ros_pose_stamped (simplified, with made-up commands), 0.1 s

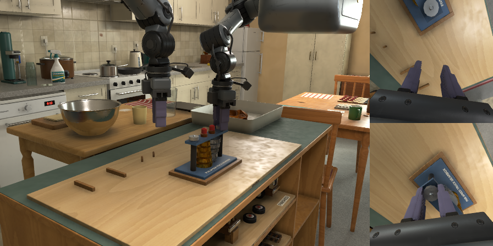R 284 -85 141, 0 0 -100, -88 48 0, 27. L 342 169 199, 0 0 -100, -75 66 0, 40. Base. Camera -235 882 425, 55 -80 -25, -82 -57 1
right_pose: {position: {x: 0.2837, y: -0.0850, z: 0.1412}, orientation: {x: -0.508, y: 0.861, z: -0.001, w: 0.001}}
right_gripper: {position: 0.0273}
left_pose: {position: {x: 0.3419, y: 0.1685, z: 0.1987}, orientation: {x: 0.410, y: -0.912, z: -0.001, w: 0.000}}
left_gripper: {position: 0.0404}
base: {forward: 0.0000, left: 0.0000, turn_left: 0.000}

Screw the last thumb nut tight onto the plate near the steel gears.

right_pose: {position: {x: 0.2828, y: -0.0846, z: 0.1412}, orientation: {x: -0.501, y: 0.865, z: -0.001, w: 0.001}}
right_gripper: {position: 0.0403}
left_pose: {position: {x: 0.3414, y: 0.1686, z: 0.1986}, orientation: {x: 0.410, y: -0.912, z: -0.001, w: 0.001}}
base: {forward: 0.0001, left: 0.0001, turn_left: 0.000}
